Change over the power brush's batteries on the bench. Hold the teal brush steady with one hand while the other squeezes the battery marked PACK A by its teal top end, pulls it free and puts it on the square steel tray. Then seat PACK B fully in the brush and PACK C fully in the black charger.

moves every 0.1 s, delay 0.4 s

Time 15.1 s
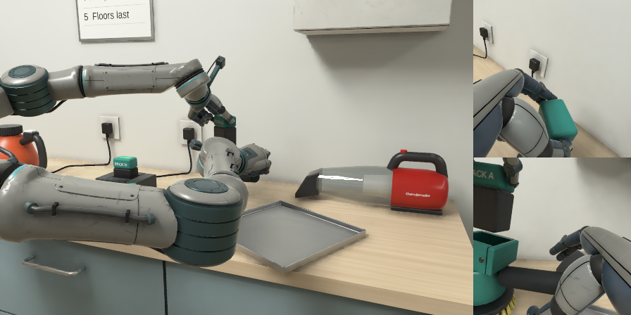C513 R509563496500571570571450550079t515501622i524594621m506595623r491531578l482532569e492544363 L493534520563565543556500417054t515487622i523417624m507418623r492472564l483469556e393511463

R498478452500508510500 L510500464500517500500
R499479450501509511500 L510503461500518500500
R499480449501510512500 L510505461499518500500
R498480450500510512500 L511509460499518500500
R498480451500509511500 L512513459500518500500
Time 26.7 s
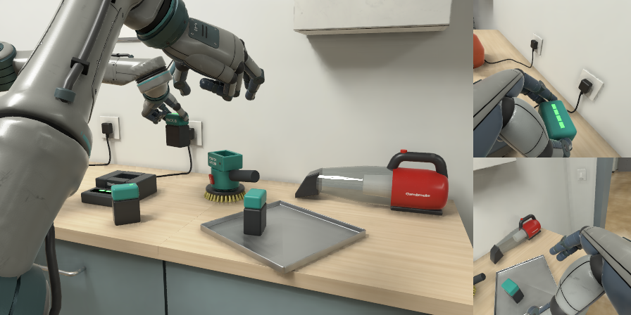C513 R495506398497568573600500504079t515501622i524595621m506595623r491531578l482532570e463533297 L463532522550566556575500434053t515486622i523418623m506418623r492471564l483469556e371498475

L537502499500509499500
L524507499501506499500
L511510499
L503506501
hold
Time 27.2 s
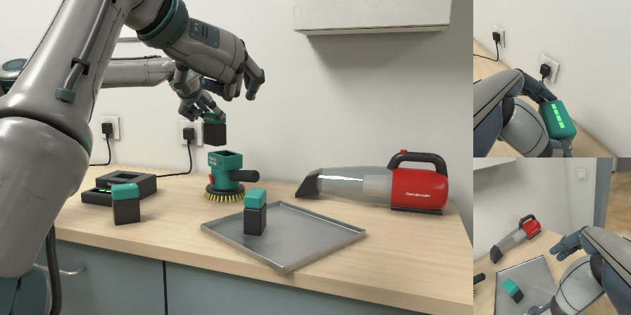C513 R496506398497568573600500504079t515501622i524595621m506595623r491531578l482532570e463533297 L489531521560566545560499420053t515486622i523418623m506418623r492471564l483469556e388507466

L500500500
hold
L500500499500501500500
L499501498500502501500
L498502497500502501500
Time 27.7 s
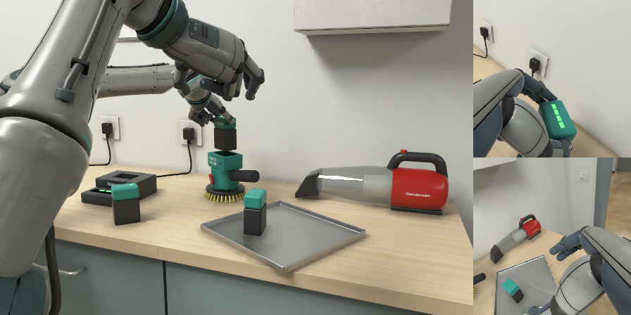C513 R495506398497568573600500504079t515501622i524595621m506595623r491531578l482532570e463533297 L493534521562565543557499418053t515486622i523418623m506418623r492471564l483469556e394512462

hold
hold
hold
L500500500
L499502501
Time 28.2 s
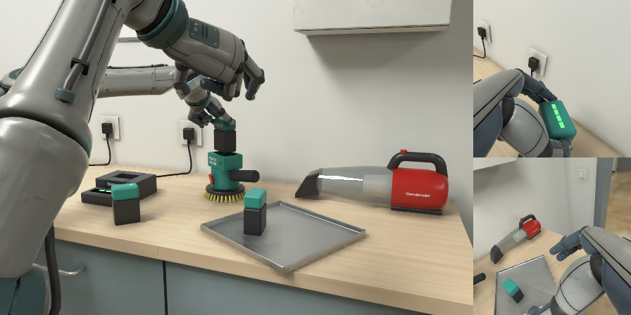C513 R495506398497568573600500504079t515501622i524595621m506595623r491531578l482532570e463533297 L493535520563566542555500417053t515486622i523418623m506418623r492471564l483469556e393512464

L499503501
L499503501
L500504500
L500504499
L500505499
L499506500
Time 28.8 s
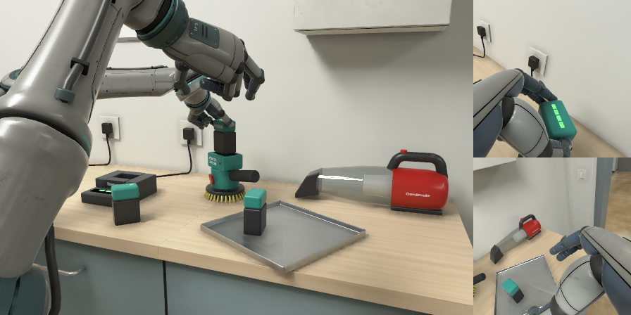C513 R495506398497568573600500504079t515501622i524595621m506595623r491531578l482532570e463533297 L493536521563566542555500417053t515486622i523418623m506418623r492471564l483469556e392512464

hold
hold
hold
hold
hold
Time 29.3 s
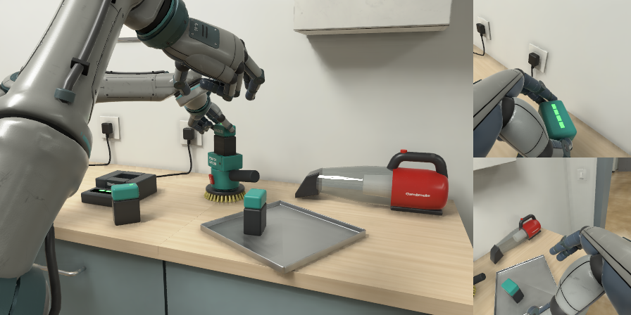C513 R496506398497568573600500504079t515501622i524595621m506595623r491531578l482532570e463533297 L493540521563566542555500417053t515486622i523418623m506418623r492471564l483469556e392513465

L500505500
L500511500
L500514499
L500513499
L500511499
L499508500
L499506500500500501500
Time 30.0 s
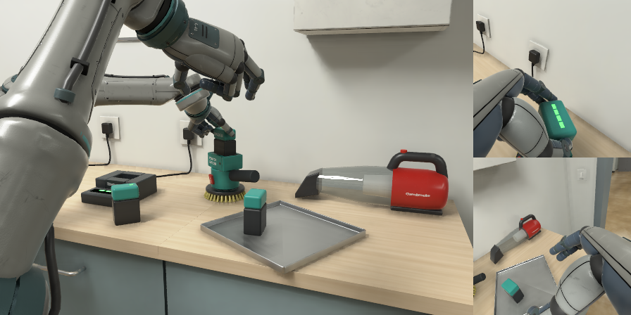C513 R496506398497568573600500504079t515501622i524595621m506595623r491531578l482532570e463533297 L493543521563566542555500417053t515486622i523418623m506418623r492471564l483469556e392514465

hold
hold
Lt499476495i499511500m500514497r500500499
Lt500492499i500504500m500505499l500500501
Lt500501500i500499500m500499500r499500500l499500500
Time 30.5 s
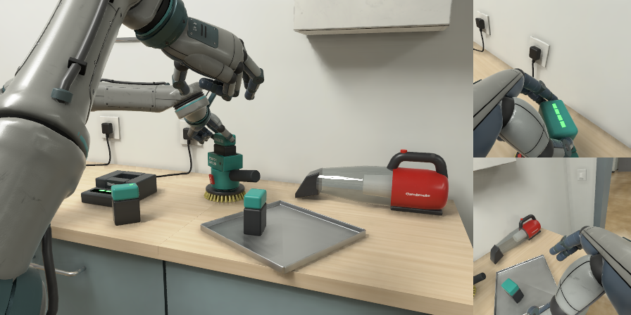C513 R495506397497568573600500504079t515501622i524595621m506595623r491531578l482532570e463533297 L493546520563566542555501417053t517486622i524418623m506418623r492471564l483469556e392516466

Lt500503500i500497500m500497500r499500500l501500500
L501505500t499504500i499496500m499495500r500499500l501500500
Lt498505500i500495500m500495500r500499505l500500502
Lm500497500r500499506l500501507
Lt499501500i501500500l500500507
L499499500t499505499i500496499m500494500r500499503l500500508
L497494498t499509499i500492498m500491500r500499503l500499504
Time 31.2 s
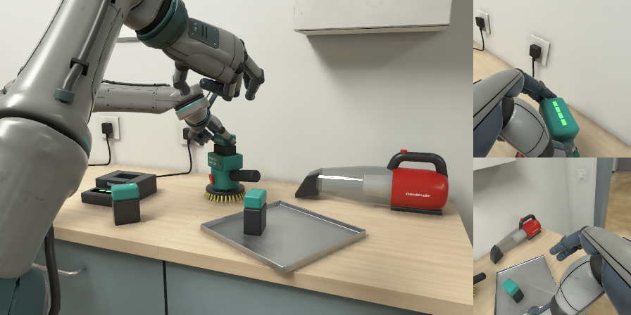C513 R496506398497568573600500504079t515501622i524595621m506595623r491531578l482532570e463533297 L493548521562566542555501417062t517491622i524413623m506414623r492471565l483469556e392516466

L493487495t499508500m500492500r500499503
L487476491r500499503l500499502
L482468488500501500500r500499503l500499502e478479512
L477468486500505500500l500499502e471477517
L475475486500509501500r500500503l500499504
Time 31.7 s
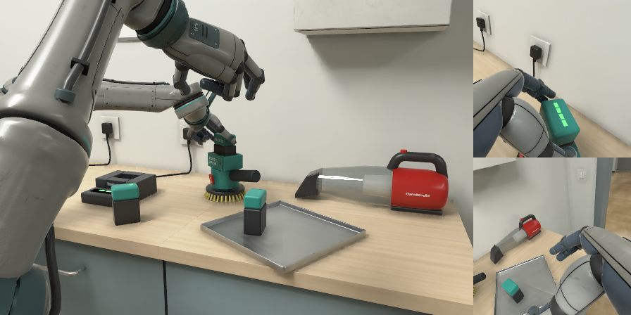C513 R496506398497568573600500504079t515501622i524595621m506595623r491531578l482532570e463533297 L492546520562566542555501417079t515499622i524406622m506406623r492469573l482469565e391515466

L476487488500513501500
L480498490500516501500l500500503
L481504491500518502500
L482505491500518502500
L482504491500518501500
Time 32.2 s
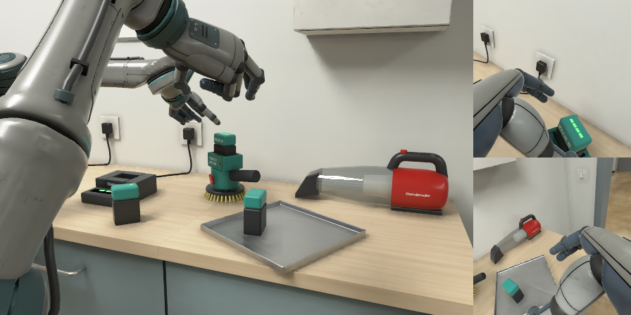C513 R495506397497568573600500504079t515501622i524595621m506595623r491531578l482532570e463533297 L481532513566566536547502412084t515502622i524403621m506403623r492468578l482468569e378504474

L481504491500518501500
L481504491500518502500
L482504491500518502500
L482505491500518501500
L481506491500518501500
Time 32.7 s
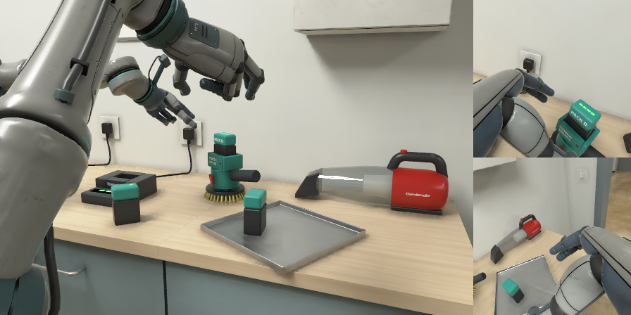C513 R496506397497568573600500504079t515501622i524595621m506595623r491531578l482532570e463533297 L471534507572568514516503401084t515502622i524403621m506403623r492468579l482468571e357505484

L482507492500518502500
L482507491500518501500
L482509491500518501500e473516501
L482510491500518502500e475516500
L482511491500518502500
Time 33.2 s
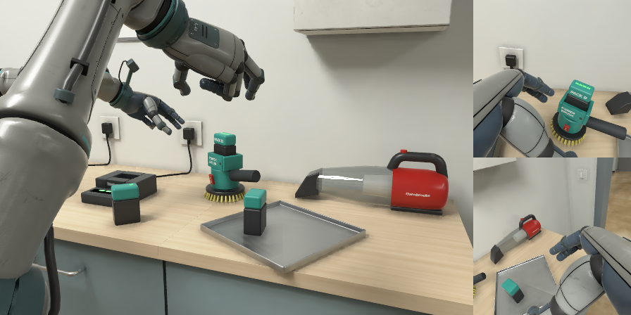C513 R495506398497568573600500504079t515501622i524595621m506595623r491531578l482532570e463533297 L461537500570570490482503402084t515502622i524403621m506403623r492468579l482468571e338511489

L483511491500518501500
L483512491500518501500
L483513491500518501500
L483513491500518501500
L483513491500518502500
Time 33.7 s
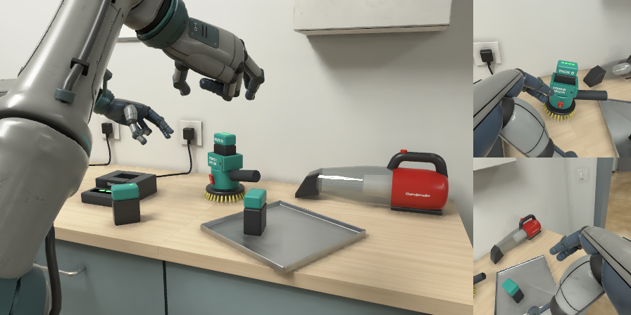C513 R495506398497568573600500504079t515501622i524595621m506595623r491531578l482532570e463533297 L451542494561572467450503413084t515502622i524403621m506403623r492468579l482468571e323519489

L483513491501518502500
L484513490501518502500
L485512490500517501500
L486511492500515501500
L489509494500512501500
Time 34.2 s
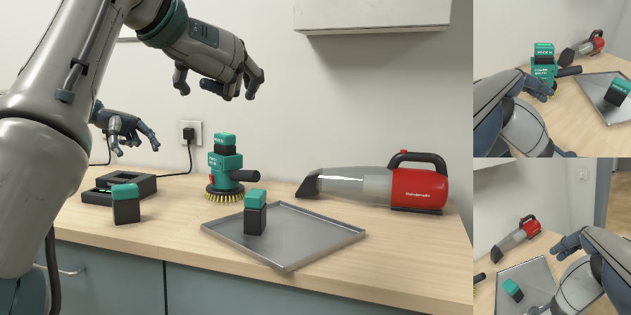C513 R495506398497568573600500504079t515501622i524595621m506595623r491531578l482532570e463533297 L441549488545574450424501435084t515502622i524403621m506403623r492468579l482468571e314524488

L493506496500508501500
L497502498
L499500499500501500500
hold
hold
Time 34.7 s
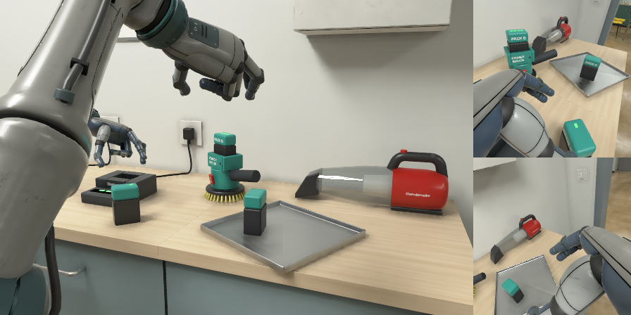C513 R495506398497568573600500504079t515501622i524595621m506595623r491531578l482532570e463533297 L433555484529575440410500457084t515502622i524403621m506403623r492468579l482468571e312528487

L502506496
L504513491t500496500i500504501m500504500
L505519486500501500500
L505522484t500496500
L506520485
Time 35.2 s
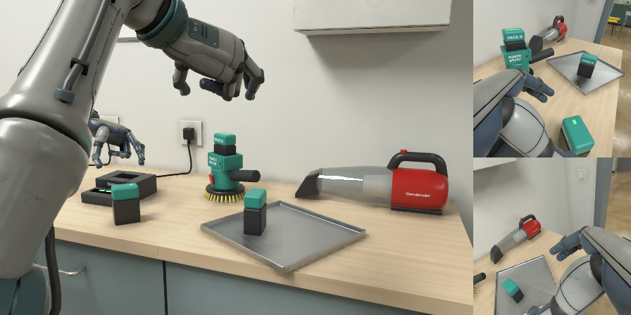C513 R495506398497568573600500504079t515501622i524595621m506595623r491531578l482532570e463533297 L432555483528575440409500459084t515502622i524403621m506403623r492468579l482468571e312528487

L505517487
L504515489
L504512492
L502507495
hold
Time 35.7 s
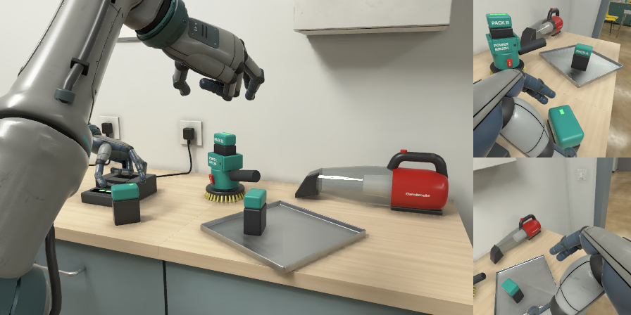C513 R495506398497568573600500504079t515501622i524595621m506595623r491531578l482532570e463533297 L435565475527575439408500460076t515498622i524407622m506407623r492468579l482468571e313530487

L500500500
hold
Lt500497500i500511501m500505500
hold
Lt500497500i500510501m500505500
Lt500497500i500502500m500505500
Lt500497500m500505500
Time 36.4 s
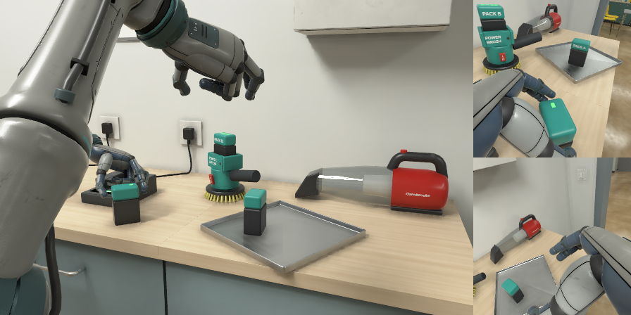C513 R495506398497568573600500504079t515501622i524595621m506595623r491531578l482532570e463533297 L436569472527575439408500460076t515498622i524407622m506407623r492468579l482468571e314532488

Lt500496500m500505500
Lt500496500m500505500
Lt500495500m500505500
Lt500495500m500501500
Lt500494499i499504500m500503499r500500499
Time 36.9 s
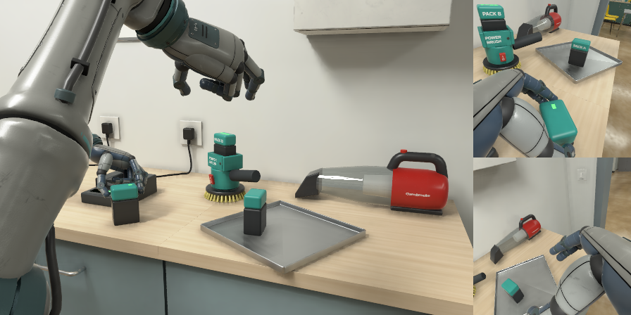C513 R495506398497568573600500504079t515501622i524595621m506595623r491531578l482532570e463533297 L436569472527575439408500460062t515493622i524417623m506415623r492468579l482468571e314532488

Lt501482497i499511500m500510498r500501496l501500497
Lt502471494i499517499m499516496l502501496
Lt503468492i499517498m499518496r500501496
Lt503467492i498518498m499518496r500501496l502501496
L500499500t503467491r500501496l501501496
L500493500r500501496l501501496
L500486500r500501496l501501496
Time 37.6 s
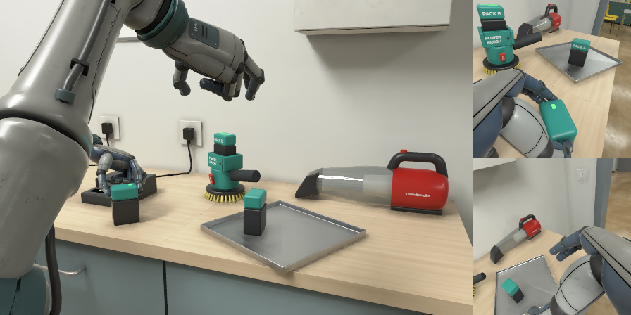C513 R496506398497568573600500504079t515501622i524595621m506595623r491531578l482532570e463533297 L436569472527575439408500460054t515488622i524420623m506419623r492469576l483469567e314532488

L500481500r500501496l501500497
L500482500t502468491r500501496
L499489500i499518498r500501496l500499498
hold
L500499500r500500496l500499498
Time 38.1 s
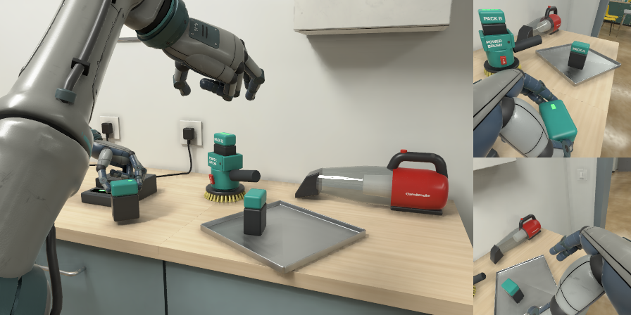C513 R496506398497568573600500504079t515501622i524595621m506595623r491531578l482532570e463533297 L436566472527575439408500460053t515487622i523419623m505420623r492471570l484470561e314531488

hold
L500499500
L499497502500498500500r499500497
L498496504499494500500
L497494507500489500500
L495493509500485500500
